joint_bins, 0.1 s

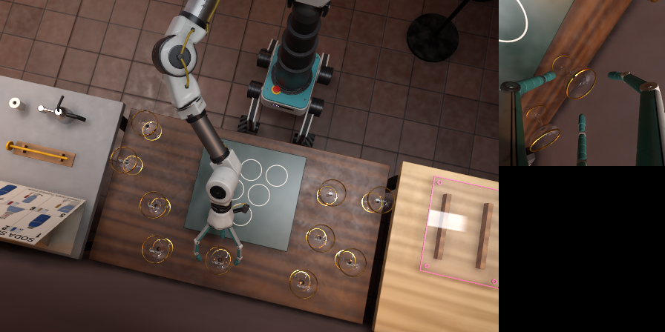R joints 85 17 -123 67 47 -32 80, 859 -56 146, 66 12 -74, 73 12 67, 120, tips 0 -67 200, 57 33 200, -57 33 200. Torso joints 442. Base. Camera 778 32 1517, -16 -5 -99, -28 96 -1

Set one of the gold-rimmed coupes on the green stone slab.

122 123 131 116 132 131 121 176 128 128 128 128 128 128 128 128 128 128 128 128 128
